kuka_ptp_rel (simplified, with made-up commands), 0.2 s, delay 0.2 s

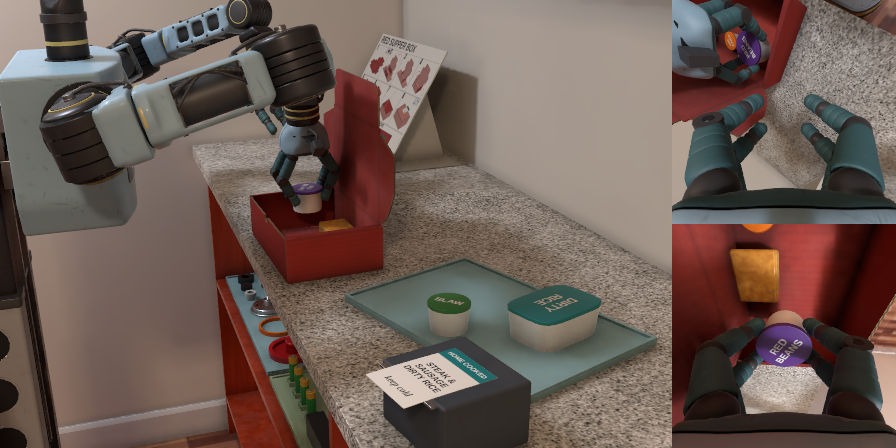R joints 107 8 -103 92 105 -71 -103, 422 76 964, 5 12 -99, -100 -7 -5, 37, tips 19 -27 130, 19 27 131, -19 29 131, -19 -29 131. L joints 84 77 -64 122 109 -81 -19, 424 219 1065, 20 -43 -88, -37 80 -47, 40, tips 19 28 131, 19 -28 131, -19 -28 131, -19 28 131. Torso joints 673. Base. Camera 106 -1283 1389, 25 91 -33, 96 -27 -3

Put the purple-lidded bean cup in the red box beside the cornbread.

R: PTP_REL {A1 -0.97, A2 -0.24, A3 -0.76, A4 -0.03, A5 -1.02, A6 0.93, A7 0.35}
R: GRIP(22.5)
L: PTP_REL {A1 0.02, A2 -0.11, A3 0.00, A4 -0.04, A5 -0.04, A6 -0.04, A7 0.07}
